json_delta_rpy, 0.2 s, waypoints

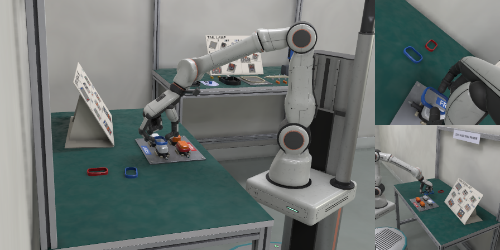R 388 -368 867, -6 3 -100, 89 -45 -7, 21, tips 24 37 155, 24 96 156, 9 64 89, -14 60 80, -31 60 72. Base. Camera 1451 838 1459, -67 -67 -31, -72 70 4

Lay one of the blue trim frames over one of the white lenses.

{"arm": {"position": {"x": -27.0, "y": -19.1, "z": -14.2}, "rotation": {"roll": 0.1, "pitch": 0.6, "yaw": 0.2}, "grip": 0.04, "thumb": {"thumb_x": 0.2, "thumb_y": 5.0, "thumb_z": -1.8}, "index": {"index_x": 0.3, "index_y": -5.0, "index_z": -1.9}, "middle": {"middle_x": 0.0, "middle_y": -0.6, "middle_z": 0.3}, "ring": {"ring_x": -0.6, "ring_y": -1.3, "ring_z": 1.0}, "little": {"little_x": 0.7, "little_y": -0.4, "little_z": 0.3}}, "base": {"forward": 0.1, "left": 0.7, "turn_left": 0.0}}
